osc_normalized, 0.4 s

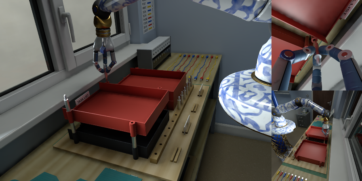R 709 -2 212, 11 0 -99, 99 1 11, 8, tips 0 -12 146, 11 7 146, -10 6 146. Base. Camera 185 745 519, 41 -81 -42, -90 -42 -8

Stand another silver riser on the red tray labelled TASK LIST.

[-0.004, -0.006, -0.015, 0.002, -0.009, 0.000, 1.00, 0.000, 0.000, 0.000, 0.000, 0.000, 0.000, 0.000, 0.000, 0.000, 0.000, 0.000, 0.000]
